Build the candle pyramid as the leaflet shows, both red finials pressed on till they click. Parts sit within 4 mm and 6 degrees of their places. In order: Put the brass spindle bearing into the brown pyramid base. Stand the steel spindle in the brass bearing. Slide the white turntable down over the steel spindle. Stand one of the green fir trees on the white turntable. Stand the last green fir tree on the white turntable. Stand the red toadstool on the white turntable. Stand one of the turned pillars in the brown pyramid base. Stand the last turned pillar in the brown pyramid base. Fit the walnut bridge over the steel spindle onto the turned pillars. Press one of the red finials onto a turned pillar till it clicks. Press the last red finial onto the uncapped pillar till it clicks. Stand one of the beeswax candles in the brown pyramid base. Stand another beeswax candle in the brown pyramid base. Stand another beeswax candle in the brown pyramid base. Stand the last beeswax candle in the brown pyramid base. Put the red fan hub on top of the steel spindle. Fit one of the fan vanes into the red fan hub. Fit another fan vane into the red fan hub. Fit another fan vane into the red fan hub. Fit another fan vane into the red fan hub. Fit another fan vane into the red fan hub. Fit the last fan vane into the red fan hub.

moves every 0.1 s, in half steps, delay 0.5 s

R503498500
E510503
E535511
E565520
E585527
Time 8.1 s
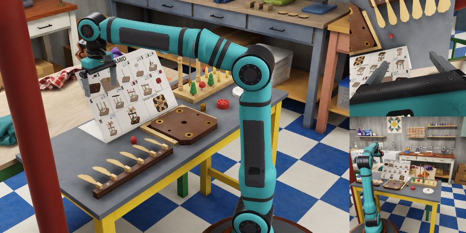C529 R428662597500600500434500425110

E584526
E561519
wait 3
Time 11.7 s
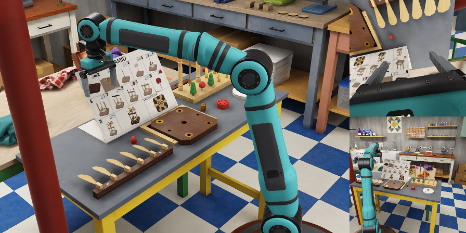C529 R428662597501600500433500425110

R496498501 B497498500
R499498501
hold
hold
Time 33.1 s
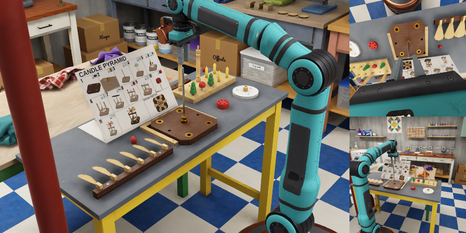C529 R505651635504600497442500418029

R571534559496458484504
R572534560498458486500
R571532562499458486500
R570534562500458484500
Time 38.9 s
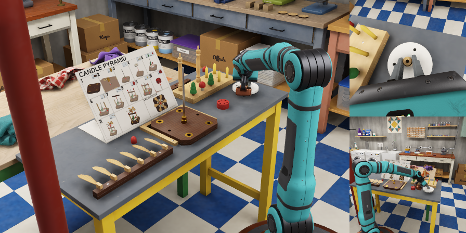C529 R577711715514575565598500479023

R430420423500496500500
R430420423
R431420423
R429420423500498502500
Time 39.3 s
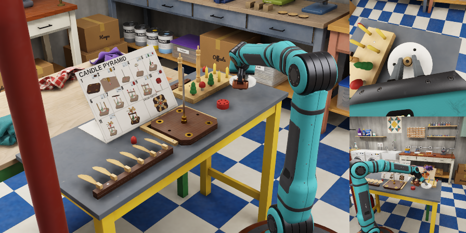C529 R568696705514574566598500479023

R429422422
R429422422
R430422424500498500500
R428420424
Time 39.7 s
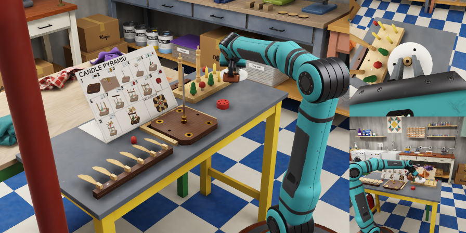C529 R557684693514574566598500480023

R428422424500496500500
R428420422
R431420423
R431420423
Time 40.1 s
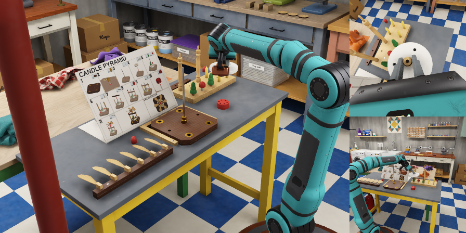C529 R544670679513574566598500481023

R429422423500498500500
R428422423
R428422423
R428422425500498500500
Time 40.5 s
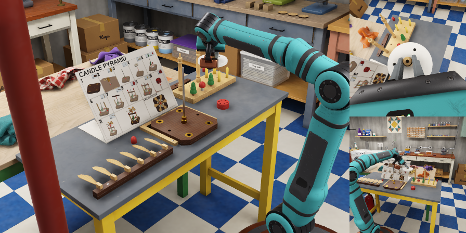C529 R529653663512574566598500482023

R430424425
R435436430500496500500
R443452438
R463482459
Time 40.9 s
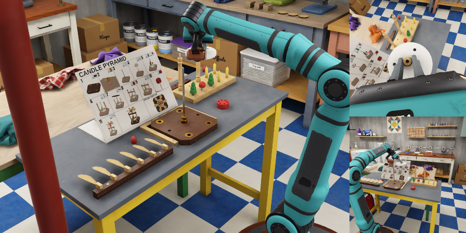C529 R518641651511574566599500483023

R481510479
R493528495
R500532498
R500526500
